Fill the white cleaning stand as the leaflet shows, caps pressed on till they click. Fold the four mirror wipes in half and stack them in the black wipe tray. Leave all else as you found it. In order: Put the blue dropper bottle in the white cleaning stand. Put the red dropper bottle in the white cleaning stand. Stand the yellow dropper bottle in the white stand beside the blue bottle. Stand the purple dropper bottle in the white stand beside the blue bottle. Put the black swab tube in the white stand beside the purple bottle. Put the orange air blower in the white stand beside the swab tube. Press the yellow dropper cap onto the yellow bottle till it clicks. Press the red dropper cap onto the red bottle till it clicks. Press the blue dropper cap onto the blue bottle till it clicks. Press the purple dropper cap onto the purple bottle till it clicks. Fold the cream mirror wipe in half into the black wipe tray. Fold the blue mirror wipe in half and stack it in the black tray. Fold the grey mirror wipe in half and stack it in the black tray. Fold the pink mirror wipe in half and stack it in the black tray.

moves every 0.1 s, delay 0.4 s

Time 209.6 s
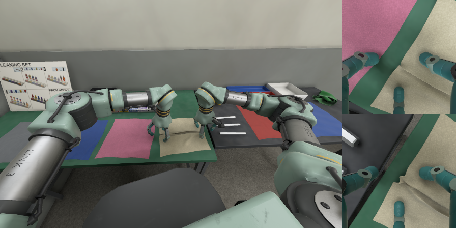C543 R545623348514599501401514490068t500458646i536521646m464521646e602567323 L486623342486599499541507591067t500542647i536479646m464479647e434553307 E483543

R499500499t500508500i493496500m507496500 L500500499t500491500i493504500m507505500
R498500499t500512500i490494500m510494500 Lt500488500i490506500m510506500
R497500498t500512500 L501500499t500488500i490506500m510507500
Rt500512500i491494500m510494500 L501500499t500487500i490506500m510507500
R498500498t500512500i491495500m510494500 L501500499t500489500i490506500m510507500
R498500498t500505500i491495500m510494500 L501500499t500494500i494503500m510506500
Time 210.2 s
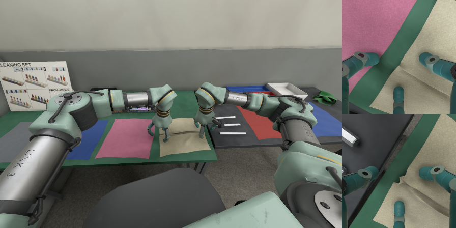C543 R545623348514599502401514491062t500462646i533519646m465520646e602567323 L486623342486599499541507591061t500538647i533481646m466480647e434553308 E483543

R498500498t500504500i497498500m510495500 L501500499t500496500i496502500m505503500
R497500498t500502500i497498500m505498500 L501500500t500499500i499500500m503502499
Rt500501500i499500500m502500499 L501500500t500490496i489506495m511508494
R497500498t500505498i493496498m507497497 L501500500t500482491i479512488m521513488
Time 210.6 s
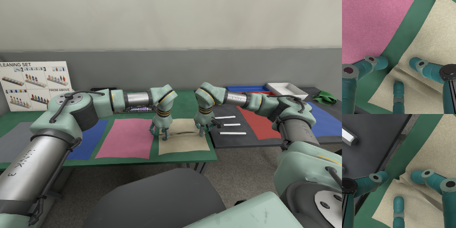C543 R544623348514599502401514491035t500477647i522512646m475514647e602568323 L487623342486599499541507591033t500522647i521488647m476486647e435553308 E483543

R498500498500500500500t500509496i488493494m513494494 L502500499
R497499499t500511495i486492493m515493493 Lt500495498i493504497m507504497
Rt500506498i493496497m507496497 L502499498t500503502i504498503m497498502
R497498499t500500501i500500501m500500501 Lt500505503i506496504m495496504
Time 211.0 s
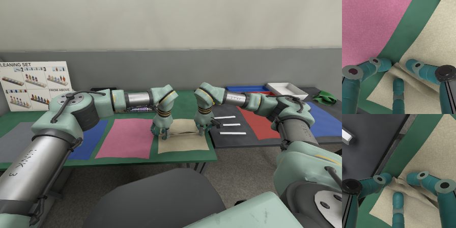C543 R543623348514599501401514491027t500479646i518510646m480510646e601568323 L488624342486599499541507591017t500516645i514492644m485491644e436553308 E483543

Rt500497502i503502503m496502503 L501498499m496497503
R497499499t500497502i504502503m496503503 L501498499t500502502i503498502
Ri504502503m496502503
Ri503502502m497502502 Li501499501m499499501
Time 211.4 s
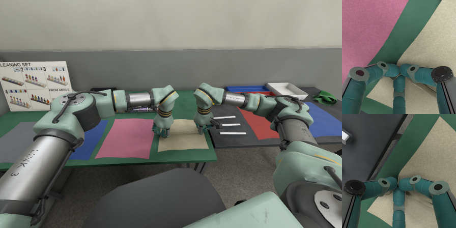C543 R543624347514599501401514491003t500489643i507504641m492505641e601568324 L488624342486599499541507591005t500511643i509495642m490495642e436553308 E483543

Rt500499501 L500499499m498499501
Lt500501500
Rt500499501i502501501m498501501 Li501500501
Lt500501501
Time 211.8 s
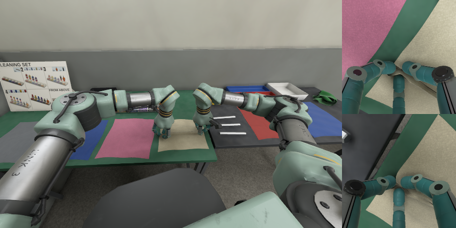C543 R542624347514599501401514491012t500486645i512506645m487507645e600568324 L489624342486599499541507591014t500514646i513493645m487492645e437553308 E483543

Rt500502500i499500500m501499500 Lt500499500i500501500m501501500
R498499498t500510495i489494494m511494494 L500499499t500496499i494503497m505503498
R497499498t500519490i478488485m522488486 L502500499t500491496i488507494m511507494
R496500498t500522486i473485478m527485479 L503500499t500489494i485508491m515508491
R496500498t500519488i477486481m523487482 L503500499t500493497i491505495m510506495
Lt500494497
hold
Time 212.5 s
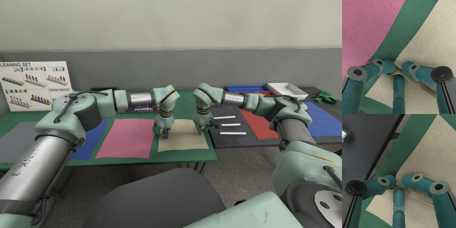C543 R542624347514599501401514491003t500490644i507504643m491505643e600568324 L489624342486599499541507591010t500512645i511494644m488493645e437554308 E483543

R499499499 Li492504496
Ri477486481
hold
Lt500493497
